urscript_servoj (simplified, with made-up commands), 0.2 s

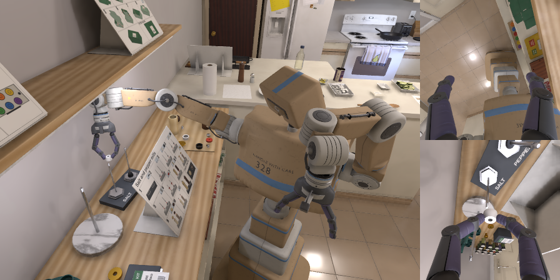R joints -39 135 -14 36 -16 89 -14, 417 -634 247, 25 26 -93, -71 71 1, 17, tips 0 -16 146, 0 17 146. L joints 159 -4 -141 73 -72 79 -124, 379 157 341, 0 0 -100, 0 -100 0, 126, tips 0 75 146, 0 -74 147. Torso joints 463. Base. Camera 890 187 902, -69 -45 -56, -55 83 1
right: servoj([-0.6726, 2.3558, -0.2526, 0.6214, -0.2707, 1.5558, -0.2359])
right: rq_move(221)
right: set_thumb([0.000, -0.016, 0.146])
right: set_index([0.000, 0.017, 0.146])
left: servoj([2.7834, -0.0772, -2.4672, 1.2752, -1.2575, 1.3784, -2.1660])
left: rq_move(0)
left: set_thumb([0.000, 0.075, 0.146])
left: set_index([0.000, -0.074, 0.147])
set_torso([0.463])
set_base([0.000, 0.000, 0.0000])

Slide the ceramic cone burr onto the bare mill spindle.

right: servoj([-0.6946, 2.3507, -0.2263, 0.6034, -0.2659, 1.5491, -0.2210])
right: rq_move(251)
right: set_thumb([0.000, -0.008, 0.143])
right: set_index([0.000, 0.005, 0.142])
left: servoj([2.7846, -0.0764, -2.4662, 1.2767, -1.2583, 1.3788, -2.1660])
set_base([0.000, 0.000, 0.0002])
